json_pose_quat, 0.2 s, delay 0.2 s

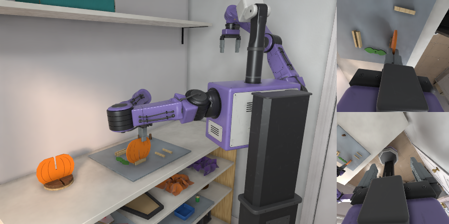R 538 -199 554, 0 0 -100, 0 -100 0, 94. L 369 389 132, 0 0 -100, -88 -47 0, 5. Base. Camera -780 662 599, 91 -32 -27, -34 -94 0
{"right": {"position": [0.538, -0.199, 0.554], "rotation": [0.000, 1.000, 0.000, 0.000], "gripper": 0.094}, "left": {"position": [0.369, 0.389, 0.132], "rotation": [0.000, -0.858, 0.514, 0.001], "gripper": 0.005}, "base": [0.000, 0.000, 0.000]}

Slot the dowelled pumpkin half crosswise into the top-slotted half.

{"left": {"position": [0.352, 0.436, 0.194], "rotation": [0.001, -0.903, 0.430, 0.000], "gripper": 0.000}}
